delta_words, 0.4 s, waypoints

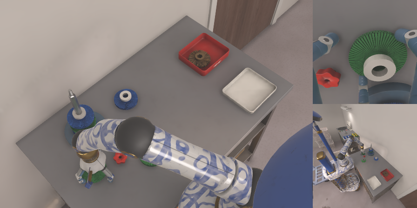R -254 1213 492, 0 100 0, -85 0 53, 101, tips 0 -54 147, 54 27 147, -55 27 147. Base. Camera 1232, -3 84 54, 100 3 0

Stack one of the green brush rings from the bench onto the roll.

R left 5 up 143 away 19 tipaway 0 close 15t500500500i488498501m512498501 B500500500
